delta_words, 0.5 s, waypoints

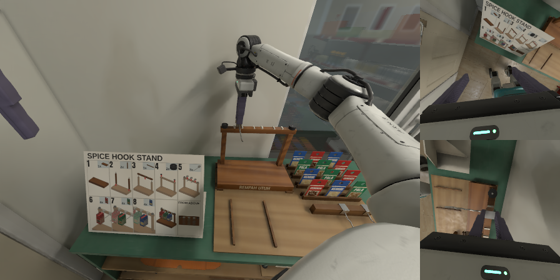R 122 298 561, 0 100 0, 4 0 100, 28. L -303 102 135, 0 100 0, 87 0 50, 128. Base. Head -30 36. Camera 1381, 0 59 81, 100 0 0

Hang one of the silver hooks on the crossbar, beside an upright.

R right 1 down 23 near 1 close 10 L right 0 B500500500 E501500
